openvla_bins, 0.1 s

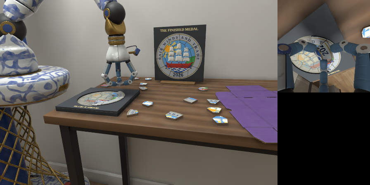R -70 -29 735, 5 96 29, 17 28 -95, 33, tips 0 -25 132, 21 12 132, -21 12 132. Base. Camera 246, -5 -95 -30

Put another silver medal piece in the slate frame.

119 131 122 130 165 139 34 128 128 128 128 128 128 128 128 128 128 128 128
